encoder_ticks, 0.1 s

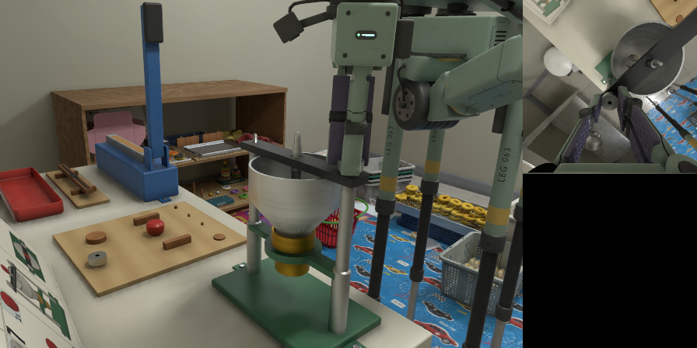R joints -63 110 72 81 72 109 23, 729 169 1038, 0 -1 -100, -75 -66 0, 25. Torso joints 603. Camera 1096 428 1158, -64 -70 -31, -74 67 1
1335,3298,2871,2975,2863,3289,2312,25,603

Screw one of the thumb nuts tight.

1335,3298,2871,2975,2863,3289,2306,46,603
